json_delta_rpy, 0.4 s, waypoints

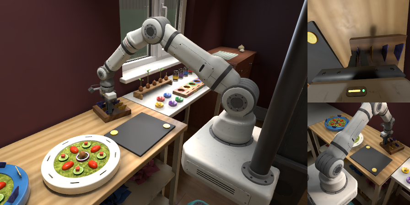R 696 97 855, -1 0 -100, 98 -20 -1, 11. Base. Camera -101 689 1406, 56 -69 -45, -77 -64 3

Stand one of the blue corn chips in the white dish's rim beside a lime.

{"arm": {"position": {"x": 0.3, "y": 0.0, "z": 5.8}, "grip": 0.05}, "base": {"forward": 0.1, "left": 0.1, "turn_left": 0.0}}
